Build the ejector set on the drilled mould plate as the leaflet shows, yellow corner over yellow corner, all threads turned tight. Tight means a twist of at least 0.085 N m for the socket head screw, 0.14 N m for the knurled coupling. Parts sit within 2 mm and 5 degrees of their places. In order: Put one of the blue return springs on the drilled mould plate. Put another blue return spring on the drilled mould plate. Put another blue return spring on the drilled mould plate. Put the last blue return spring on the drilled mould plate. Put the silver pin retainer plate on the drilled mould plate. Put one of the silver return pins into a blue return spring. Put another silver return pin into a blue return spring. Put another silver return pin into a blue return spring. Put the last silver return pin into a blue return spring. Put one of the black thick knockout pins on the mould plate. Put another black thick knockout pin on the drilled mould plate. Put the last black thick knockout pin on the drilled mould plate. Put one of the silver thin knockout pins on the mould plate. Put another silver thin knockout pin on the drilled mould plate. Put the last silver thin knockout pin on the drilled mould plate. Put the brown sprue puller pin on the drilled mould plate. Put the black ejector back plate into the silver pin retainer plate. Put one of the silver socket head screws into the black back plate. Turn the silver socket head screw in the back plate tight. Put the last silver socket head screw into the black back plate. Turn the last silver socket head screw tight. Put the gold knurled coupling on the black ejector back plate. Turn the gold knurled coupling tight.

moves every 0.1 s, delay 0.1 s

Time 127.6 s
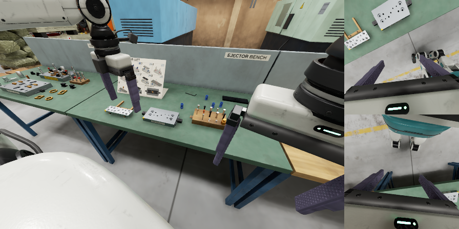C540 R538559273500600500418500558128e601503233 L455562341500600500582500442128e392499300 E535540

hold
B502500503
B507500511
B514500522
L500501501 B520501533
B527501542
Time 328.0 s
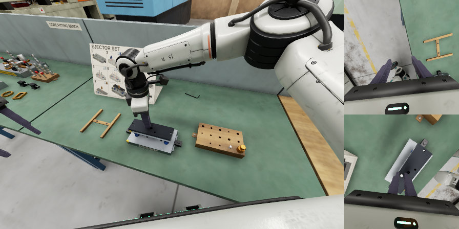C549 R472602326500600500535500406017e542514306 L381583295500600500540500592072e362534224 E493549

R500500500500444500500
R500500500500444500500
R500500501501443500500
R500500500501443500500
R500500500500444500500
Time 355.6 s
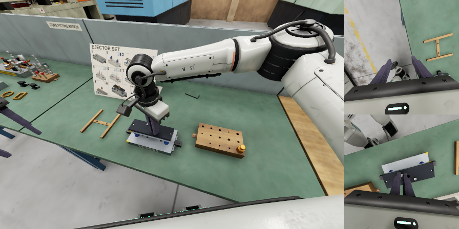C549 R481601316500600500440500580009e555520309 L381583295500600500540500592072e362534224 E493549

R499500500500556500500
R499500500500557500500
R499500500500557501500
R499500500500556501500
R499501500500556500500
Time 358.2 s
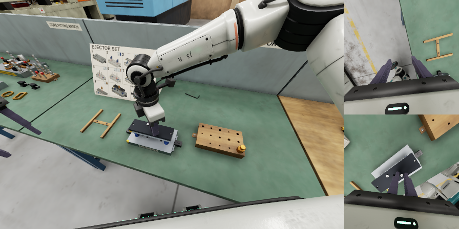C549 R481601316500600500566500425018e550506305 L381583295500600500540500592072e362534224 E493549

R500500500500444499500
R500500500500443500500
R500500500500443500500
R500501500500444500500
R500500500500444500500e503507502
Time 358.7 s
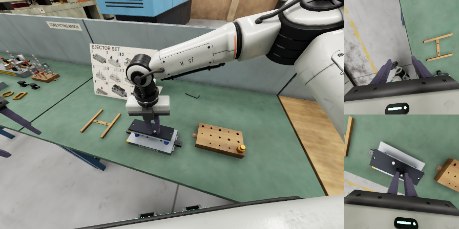C549 R481601316500600500597500523018e552513308 L381583295500600500540500592072e362534224 E493549

R500500500500443500500
R500500500500443500500
R500500500500444500500
R500500500500444500500
R500500500500443500500
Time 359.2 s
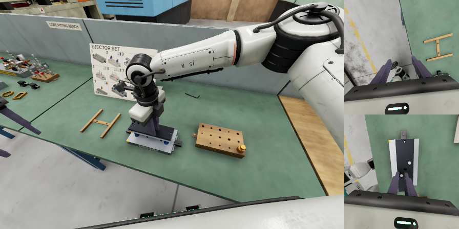C549 R481601316500600500525500597018e554517309 L381583295500600500540500592072e362534224 E493549

R500500500500443500500e502504501
R500500500500443500500
R500500500500444500500
R500501500500444500500
R500500500500443500500
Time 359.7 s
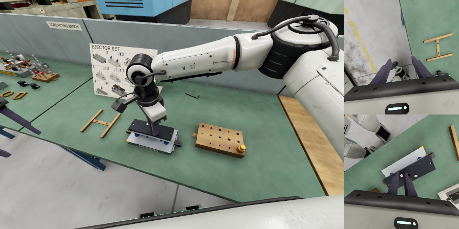C549 R481601316500600500426500568018e555521310 L381583295500600500540500592072e362534224 E493549

R500500500500443500500
R500500500500444500500
R500500500500444500500e500501500
R500500500501443500500
R500500500501443500500
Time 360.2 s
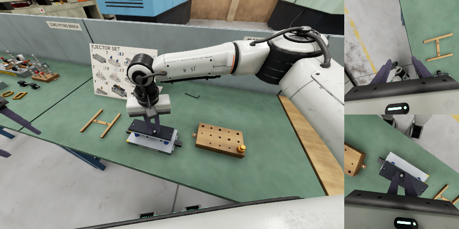C549 R481601316500600500406500467018e556523310 L381583295500600500540500592072e362534224 E493549

R500501500500443499500
R500500500500447499483
R500500500500468500500
R500500500500489500500
hold
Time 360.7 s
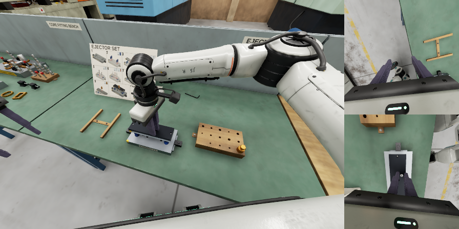C549 R481601316500600500461500408009e556526310 L381583295500600500540500592072e362534224 E493549

hold
hold
hold
hold
R500500500500524500500
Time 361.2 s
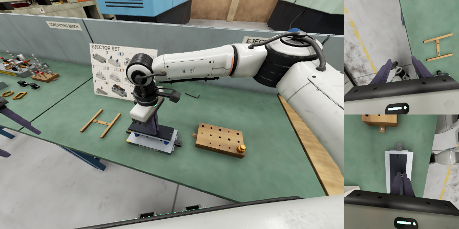C549 R481601316500600500462500408008e555526310 L381583295500600500540500592072e362534224 E493549

R500500500500548500500
R500500500500556500500
R500500500500557500500e500492499
R500500500500557500500
R500500500500556500500
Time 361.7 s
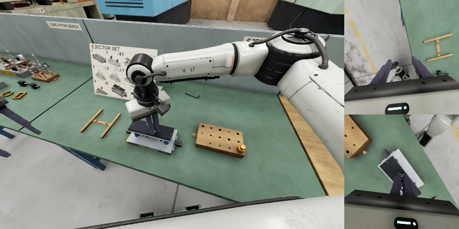C549 R481601316500600500404500473008e555523310 L381583295500600500540500592072e362534224 E493549

R500500500500556501500
R500500500500557501500
R500500500500557500500
R500500500500557500500e497491498
R500500500500557500500
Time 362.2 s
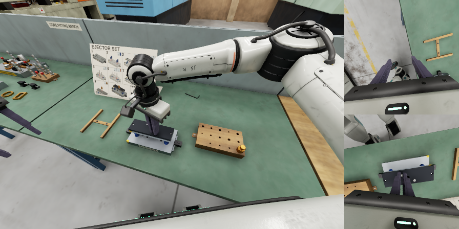C549 R481601316500600500431500572008e555520310 L381583295500600500540500592072e362534224 E493549

R500500500500556500500
R500500500500556500500
R500500500500557500500
R500500500500557500500
R500500500500557501500
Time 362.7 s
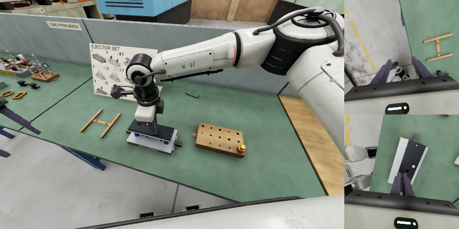C549 R481601316500600500532500595008e554516309 L381583295500600500540500592072e362534224 E493549

R500500500500557501500e497488497
R500500500500557500500
R500500500500556500500
R500500500500556500500
R500501500500557500500
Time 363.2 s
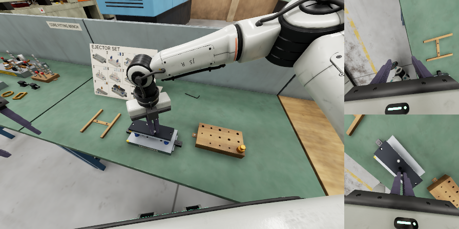C549 R481601316500600500599500516008e552511307 L381583295500600500540500592072e362534224 E493549

R500501500500557500500
R500500500499557500500
R500500500499556500500
R500500500500556500500e493486494
R500501500500553500510
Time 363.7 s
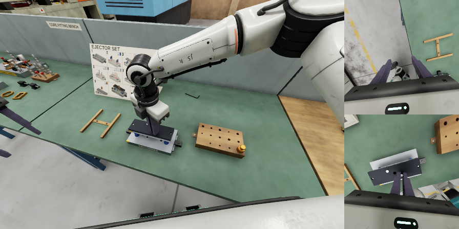C549 R481601316500600500560500420008e550505305 L381583295500600500540500592072e362534224 E493549

R500500500500533500500
R500500500500511500500
hold
R500501500
hold
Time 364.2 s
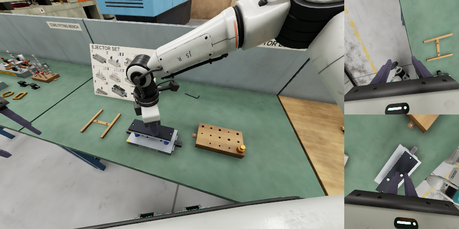C549 R481602316500600500524500403018e549503304 L381583295500600500540500592072e362534224 E493549

hold
hold
R500500500500476500500
R500500500500451500500
R500500500500443500500
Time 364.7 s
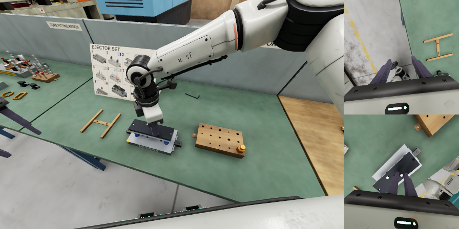C549 R481602316500600500557500418018e550506305 L381583295500600500540500592072e362534224 E493549

R500500500501443500500
R500500501501443500500
R500500500500442499500
R500500500500442500500
R500500500500443500500
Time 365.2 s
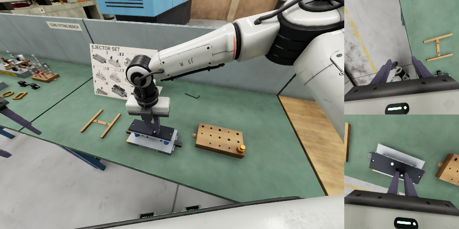C549 R481602316500600500599500514018e553513308 L381583295500600500540500592072e362534224 E493549

R500500500500443500500e502507502
R499500500500442500500
R500500500500442500500
R500500500500443500500
R501500500500443500500
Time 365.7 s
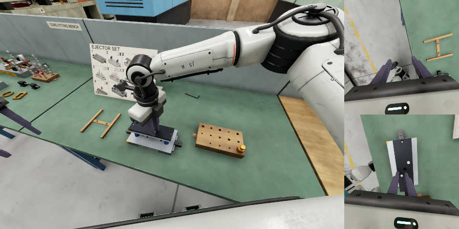C549 R481602316500600500532500595018e554517309 L381583295500600500540500592072e362534224 E493549

R500500500500443500500
R500500500500443500500
R500500500500442500500e501505501
R500500500500442500500
R500500500500443500500
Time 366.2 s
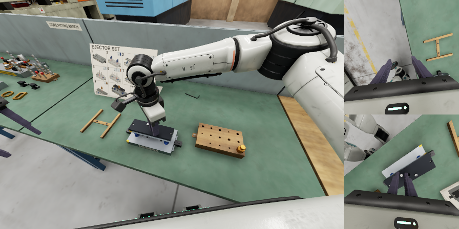C549 R481601316500600500430500572018e555521310 L381583295500600500540500592072e362534224 E493549

R500500500500443500500
R500500500501442500500
R500500500500442500500e500501500
R500501500500443500500
R500500500500443500500
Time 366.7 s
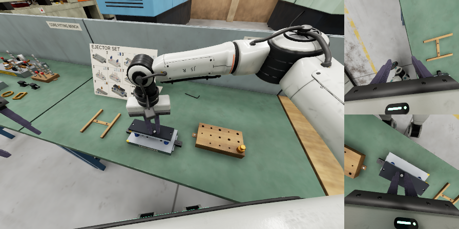C549 R481601316500600500404500471018e556523310 L381583295500600500540500592072e362534224 E493549

R500500500500446499482
R500500501501467500500
R500500500500489500500
R500500499500498500500
hold
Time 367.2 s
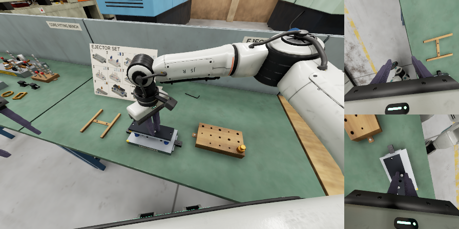C549 R481601316500600500432500427018e556525310 L381583295500600500540500592072e362534224 E493549

hold
hold
hold
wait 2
R500500500500525500500
R500500500500549500500
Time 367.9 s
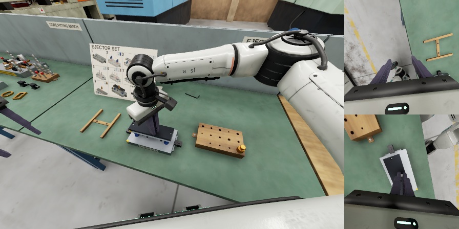C549 R481601316500600500421500438008e555525310 L381583295500600500540500592072e362534224 E493549

R500500500500557500500
R500500500500557500500
R500500500500557501500e499493499
R500500500500558501500
R500500500500558500500
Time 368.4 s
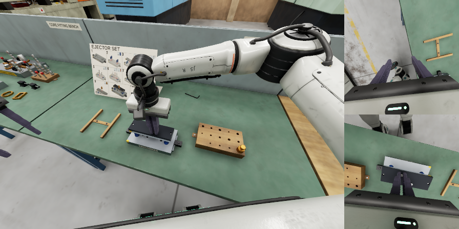C549 R481601316500600500409500542008e555522310 L381583295500600500540500592072e362534224 E493549

R499500500499557500500
R499500500500557501500
R499500500500558501500e499490498
R499500500500558501500
R499500500500557500500
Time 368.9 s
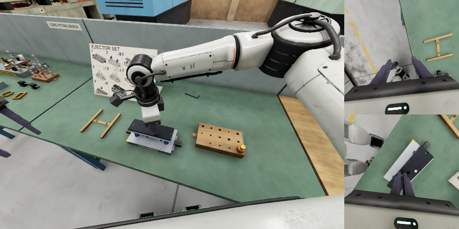C549 R481601316500600500496500600008e554518309 L381583295500600500540500592072e362534224 E493549

R499500500500557500500
R499500500500558500500
R499500500500558501500
R499500500500555501500
R500500500500542500500
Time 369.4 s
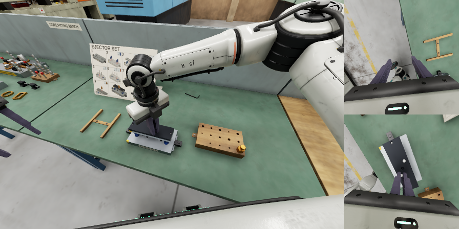C549 R481601316500600500586500551008e553514308 L381583295500600500540500592072e362534224 E493549

R500501500500527500500
R500501500500514500500
hold
hold
R500501500500500500510
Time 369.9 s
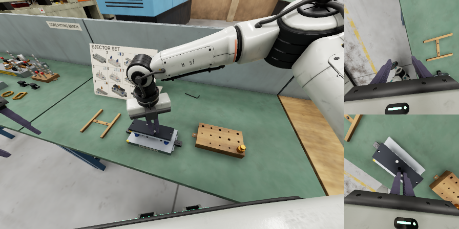C549 R481601316500600500596500527009e553513308 L381583295500600500540500592072e362534224 E493549

Re498497499
hold
hold
hold
hold
R504491499500497500521
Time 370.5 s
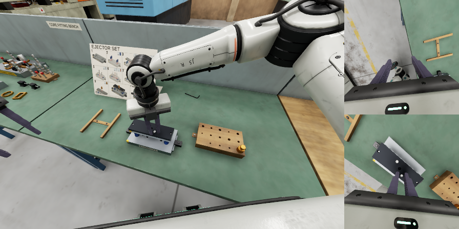C549 R481602316500600500596500527019e553512308 L381583295500600500540500592072e362534224 E493549

R510483498500493500500
R524484496500485500500
R539490494500476500500
R549495492500471500500
R552497491500469499500
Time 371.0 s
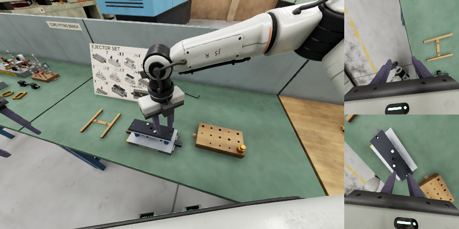C549 R497595313499600501581500558040e570509306 L381583295500600500540500592072e362534224 E493549

R553498491500469499500
R553499492500468499500
R554500491499468499500e551505480
R554500491499469499500e550506475
R553500491500469499500e550510471
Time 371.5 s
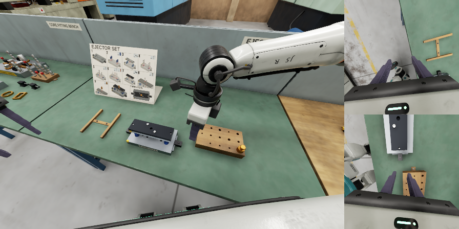C549 R527595308499600500534500594040e600512296 L381583295500600500540500592072e362534224 E493549

R553501491500468499500e549513466
R554501492500468499500e544516462
R554502492500468499500e542519457
R554504491500468499500e537519453
R551507491500470498500
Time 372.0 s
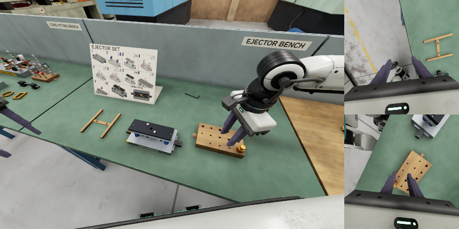C549 R556596303499600501473499596040e625522272 L381583295500600500540500592072e362534224 E493549

R542510494500474498500
R530514496499480499500
R516514498499489499500
R506511500
R501508500
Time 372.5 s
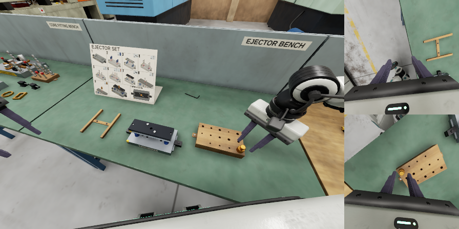C549 R570602301499600500445500584040e632530259 L381583295500600500540500592072e362534224 E493549

R500505500
hold
hold
hold
R499508501
R499516501
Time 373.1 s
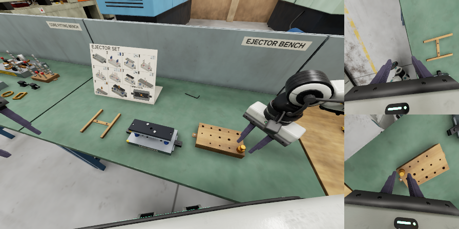C549 R570604301500600500446500584040e632530260 L381583295500600500540500592072e362534224 E493549

R500519501
R500516501
R500511500
R500507499
R500504500
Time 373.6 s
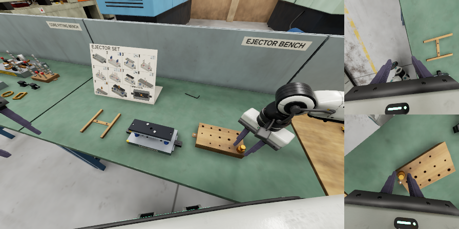C549 R570612301500600500446500584040e632531261 L381583295500600500540500592072e362534224 E493549

hold
hold
R500500500500500500460
hold
hold
hold
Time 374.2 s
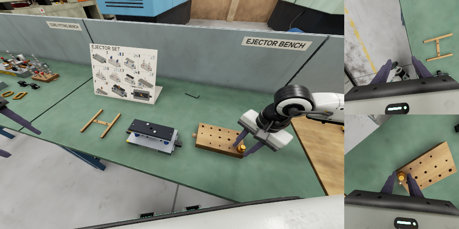C549 R570613301500600500446500584025e632531261 L381583295500600500540500592072e362534224 E493549

hold
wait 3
R499487500500497500500
R497474500500492500500
R486467503501484500500
R473466506500477499500e486479528
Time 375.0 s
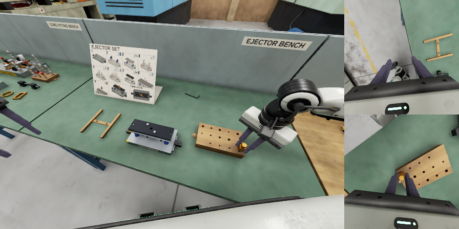C549 R568605302500600500439500579025e631529262 L381583295500600500540500592072e362534224 E493549

R461472508500474499500e477474540
R454480510500473500500e469475544
R451488510500473501500e465480543
R450492510500473501500e461485541
R449496510500473501500e458488538
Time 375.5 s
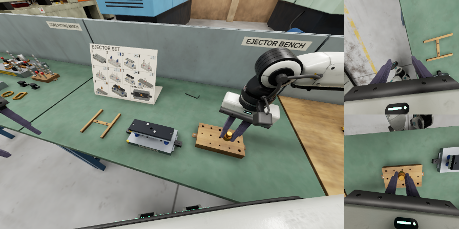C549 R545594307501600500408500539025e614517286 L381583295500600500540500592072e362534224 E493549

R448498511500473501500e455491535
R448499511500472501500e454495531
R449500510500472500500e453497527
R449499511501473500500
R449499511501473501500
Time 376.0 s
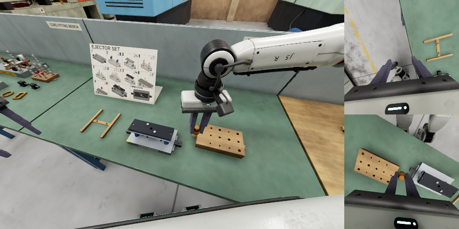C549 R516593312501600499401501486025e587514303 L381583295500600500540500592072e362534224 E493549

R449500511500473501500
R450500511500473501500
R450499511501473501500
R451499511501474501500e453504504
R459500510501478500500
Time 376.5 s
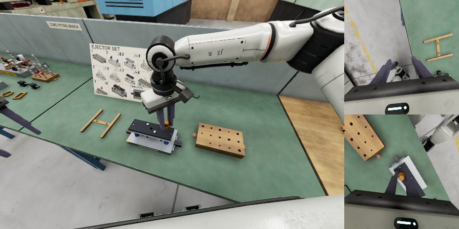C549 R488593318500600499421500438025e559517309 L381583295500600500540500592072e362534224 E493549

R469501508501483500500
R483504505501490501500
R495507502
R501507501
R501504501
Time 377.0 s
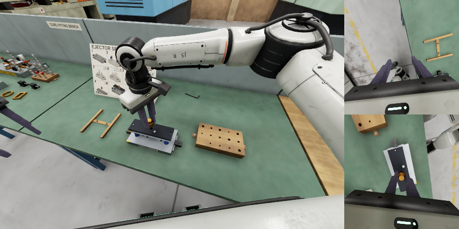C549 R477595321500600500436500423025e550520309 L381583295500600500540500592072e362534224 E493549

hold
R500500500
hold
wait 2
R500504500
R500508500
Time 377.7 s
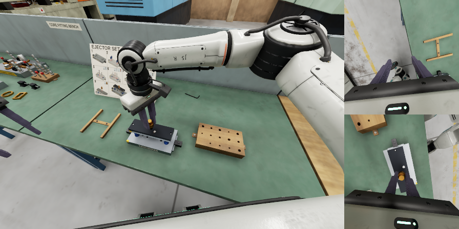C549 R477596321500600500436500423025e550520309 L381583295500600500540500592072e362534224 E493549

R500508500
R500505500
R500502500
R500501500
hold
